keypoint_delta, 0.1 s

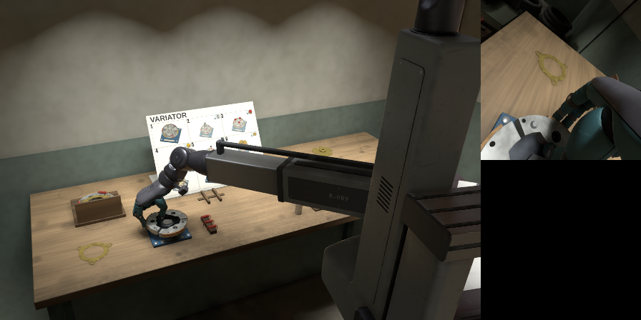R -260 774 1078, -2 100 3, -97 -1 -23, 27, tips 15 26 122, 23 68 123, 6 68 123, -8 29 64, -17 31 57. Base. Camera 1674, 1 46 89, 100 -2 0

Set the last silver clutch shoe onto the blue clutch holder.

R501504498484499500512499507t502519494i499491498m500489496r500500499l500500501 B500500500
